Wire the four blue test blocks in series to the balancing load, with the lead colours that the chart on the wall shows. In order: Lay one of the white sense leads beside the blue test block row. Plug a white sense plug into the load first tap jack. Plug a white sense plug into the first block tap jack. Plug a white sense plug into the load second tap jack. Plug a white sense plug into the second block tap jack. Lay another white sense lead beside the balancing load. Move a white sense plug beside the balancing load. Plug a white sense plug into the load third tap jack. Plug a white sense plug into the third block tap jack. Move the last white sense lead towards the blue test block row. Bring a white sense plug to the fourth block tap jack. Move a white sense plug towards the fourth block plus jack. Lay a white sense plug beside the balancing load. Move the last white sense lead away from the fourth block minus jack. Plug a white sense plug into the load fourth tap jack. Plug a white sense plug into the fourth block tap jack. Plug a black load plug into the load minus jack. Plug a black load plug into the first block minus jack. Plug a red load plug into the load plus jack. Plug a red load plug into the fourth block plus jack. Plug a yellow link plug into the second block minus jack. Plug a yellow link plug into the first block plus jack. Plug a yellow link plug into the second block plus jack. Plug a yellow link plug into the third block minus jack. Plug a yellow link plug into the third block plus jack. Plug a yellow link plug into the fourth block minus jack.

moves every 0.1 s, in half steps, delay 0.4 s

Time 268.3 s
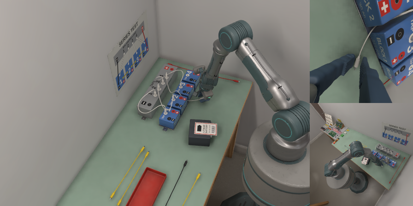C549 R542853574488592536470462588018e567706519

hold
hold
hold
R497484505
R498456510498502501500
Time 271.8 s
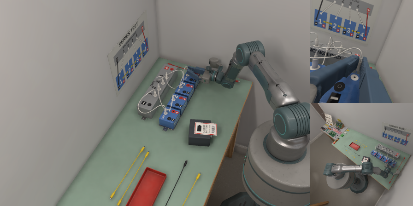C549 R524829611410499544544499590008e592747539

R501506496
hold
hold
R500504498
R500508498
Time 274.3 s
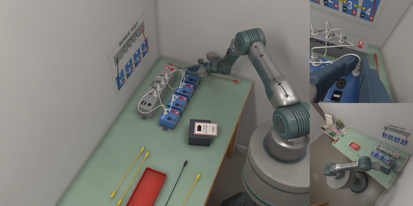C549 R522833612419542540544499590011e589727536

R499516496
R499520496
R499522496
R499520496
R501518496
R501520496
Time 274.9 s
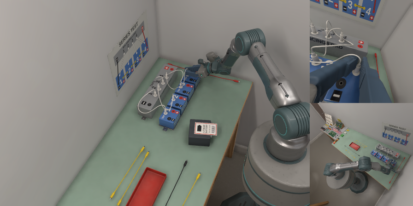C549 R522834612418542540544499590010e588728536

hold
hold
R501514496
R501506496
R501500496
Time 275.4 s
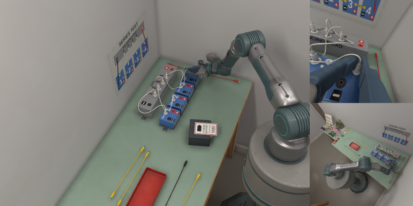C549 R522835612418541540544499590010e588730536

R501496496
hold
R501494496
hold
hold
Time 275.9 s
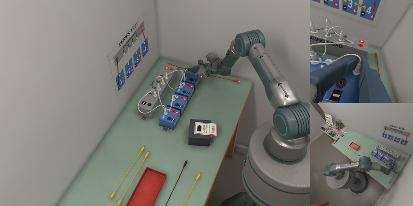C549 R522835612418542540544499590010e588729536

hold
R501494496500500500512
hold
hold
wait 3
R503496497
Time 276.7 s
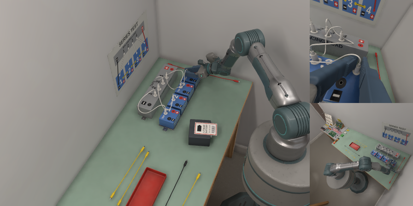C549 R522835612418542540544499590018e588729536

R512492495
R525484491
R539474485
R547468476
R547460466
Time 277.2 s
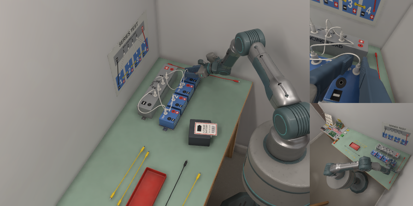C549 R522835612419542540544499590022e589728536

R544456455498500501504
R526460424487502501500
R509466393472506504500
R493478381453518509500
R488488388437530514500
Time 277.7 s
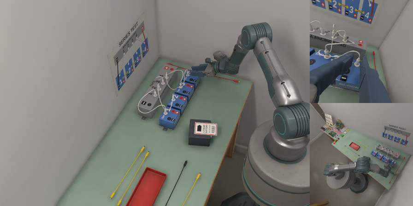C549 R533828607419542540544499590022e594720535

R486496404430538518500
R488498419430542518500
R490500428432544519500
R489496434434546517500
R491498434436548518500
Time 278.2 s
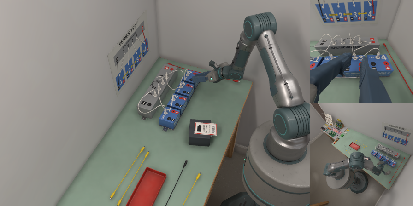C549 R534822581421550537556534575026e593702528

R491498434436550518500
R491498434436550518500
R491498434438552518500
R491498432441552517500
R492498430441554517500
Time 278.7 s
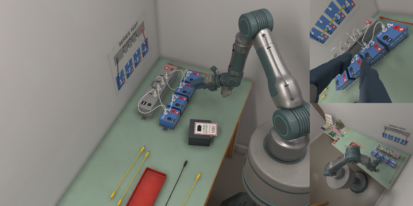C549 R531823564427558536566574514026e586693521

R491496432441556517500
R490498430441556517500
R490498430443558515500
R490500430445558516500
R490498428447560516500
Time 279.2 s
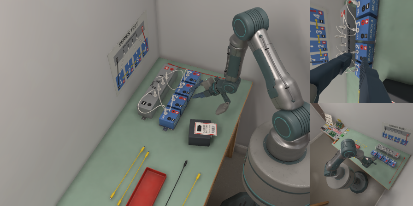C549 R529823547435567535543571444026e579687512

R491500426447562514500
R491498426447562514500
R491500426449562515500
R491502426451564515500
R491502426452566513500
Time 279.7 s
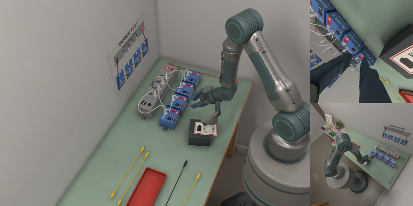C549 R526823529442575532493534406026e570681502

R489502425454566514500
R491502424454568512500
R491504424456568512500
R489506423458570513500
R491508424458570513500
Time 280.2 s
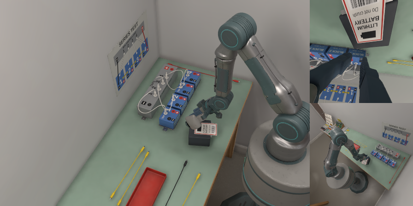C549 R523824510449582528438489422026e561677489

R490510422458572511500
R491514418460572511500
R487524407463570510500
R486542396466556504500
R480560393473540500500
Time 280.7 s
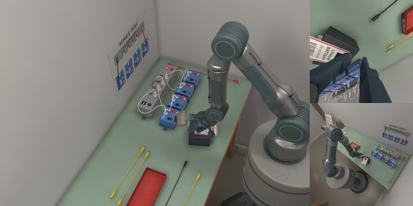C549 R520826491457587524410460483026e553675474

R479572415482520496500
R477574443
R479564475
R485548492
R493526503
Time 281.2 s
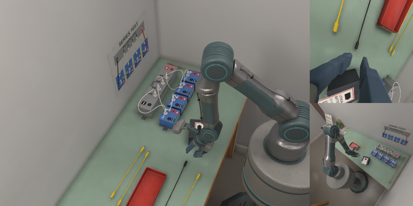C549 R516837465464592519417460540026e540681455

R500508502
hold
hold
hold
hold
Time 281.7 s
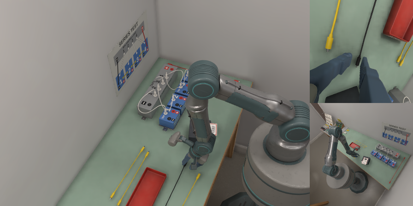C549 R511850460465592517417461541026e529696449

R503496505
hold
hold
R502498500
hold
R502500500500500500492
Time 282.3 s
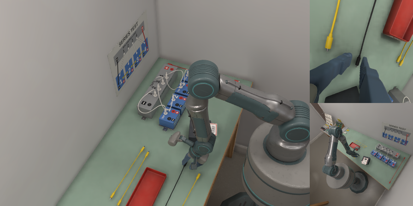C549 R511850461465592517417461541026e529696450

R498510501500498500500
R493520504
R492524506500498500500
R495524505500498500495
R497524503
R500524502
R500514502
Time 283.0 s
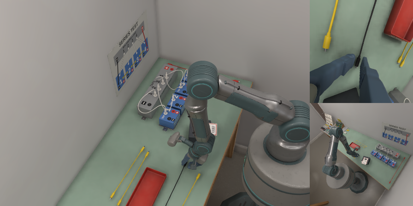C549 R510852461465592516417461540018e527698451

R498512501500500500496
hold
hold
hold
R498510501500500500497
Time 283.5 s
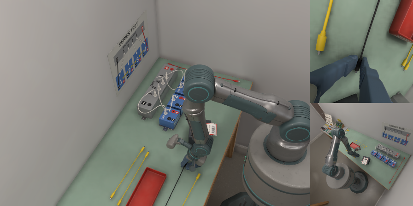C549 R509857462466593516416462539011e525703452

R500494502
R501466502
R519430505502502500500
R548400505503504497500
R580402509500510484500
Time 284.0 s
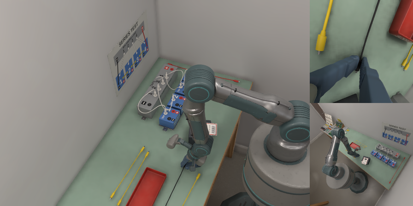C549 R509857462465592516416462539008e525703452

R610420514495516470500
R621442520484528463500
R614458531471542464500
R588470546463552473500
R557480561463554481500
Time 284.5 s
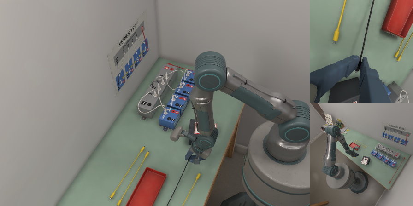C549 R517840463470594518416465542007e536685451

R534488574466552488500
R516492580466548494500
R501490581465546502500
R488488577462544514500
R478490577459542527500
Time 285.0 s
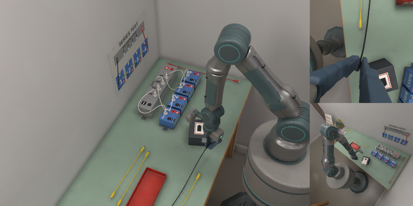C549 R541829473499600498432500573007e555671468

R471488579460542540500
R466488582466544549500
R462486583472544557500
R459486585479544563500
R459486587487546565500
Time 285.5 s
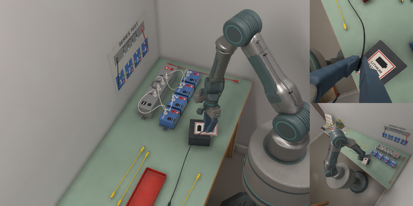C549 R541827494486593466464527590007e568677495

R460488589497548565500
R460490591508550563500
R461492596517552559500
R462494600526552555500
R460498606534550549500
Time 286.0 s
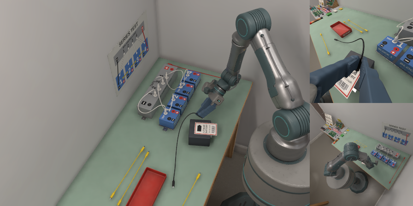C549 R531824516431562462483537592007e584692519

R457506613540544540500
R456514607538532530500
R459522585530518520500
R466528556518508512500
R472534530
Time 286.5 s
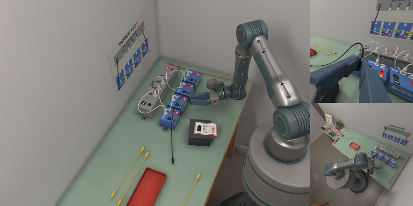C549 R521822543402519506510518598007e587716532

R481528512
R488514499
hold
hold
hold
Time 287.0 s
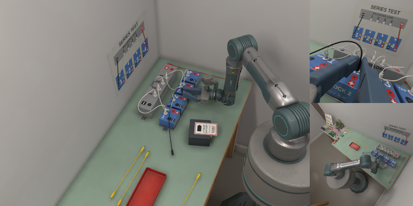C549 R513828564403499524524499597007e581736535

hold
hold
R499498494
hold
hold
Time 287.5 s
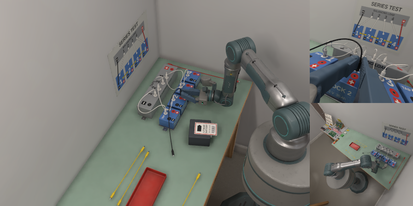C549 R511831565403499524524499597007e579738535

hold
R499504496
R499510496
R499514496
R500512498
R500508498
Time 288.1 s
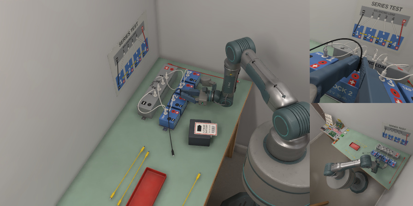C549 R511831564403500524524499597007e579738535

hold
hold
hold
hold
hold
